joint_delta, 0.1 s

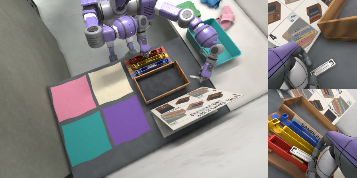R joints 151 7 -91 118 74 -96 101, 441 81 70, 3 -11 -99, 99 11 2, 6, tips 18 32 107, 18 60 109, 6 45 64, -10 42 58. L joints -40 134 68 35 133 -61 -49, 703 426 13, 1 -1 -100, -88 47 -1, 17, tips 17 -25 106, 17 -69 108, 6 -44 74, -10 -40 66. Torso joints 210. Base. Camera 938 -177 933, -29 13 -95, 30 95 4

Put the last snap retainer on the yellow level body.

R500500500500500500500494t500504498i501495497m500500500r500499501 L491498502503502508497501t500500500i500500500m500500499r500500500 B500500500
